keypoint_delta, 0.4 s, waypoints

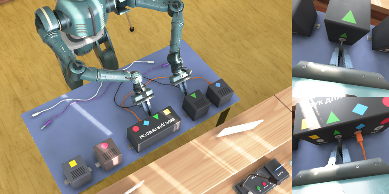R 77 1588 1002, 35 76 -54, -83 -1 -55, 13. L 280 1588 1135, 35 77 -54, -84 0 -53, 13. Base. Camera 1639, 3 82 57, 100 -4 0

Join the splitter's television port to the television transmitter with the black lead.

R502500497490498491511498505 L503499498511499505490499492 B500500500
